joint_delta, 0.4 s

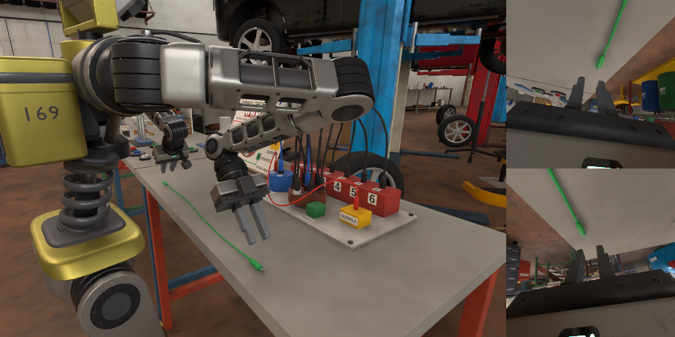R joints 87 34 -125 135 78 -105 26, 220 -259 64, -10 -66 -74, 99 -16 1, 22. L joints 88 49 -123 131 56 -106 -9, 307 316 63, 11 66 -75, -99 14 -2, 22. Torso joints 474. Base. Camera -126 -638 355, 64 72 -28, 75 -67 -1

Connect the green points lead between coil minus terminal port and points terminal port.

R472465491484506487529500 L482487478494480482511500 B500500500
